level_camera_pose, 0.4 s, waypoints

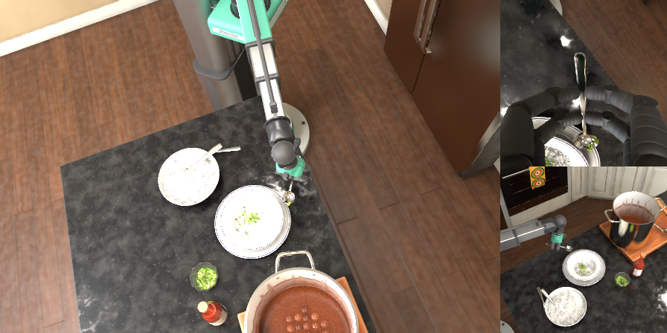R -62 1433 640, 9 98 15, 93 -3 -36, 4, tips 18 -11 130, 18 9 130, -18 8 131, -18 -9 131. Camera 1526, -14 90 42, 99 15 0
R484858410509598515593497464004t500500500i500500500m500500500r500500500

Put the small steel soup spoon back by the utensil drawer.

R487859393501600498600499504000t500504497i500496498m500496498r500504498
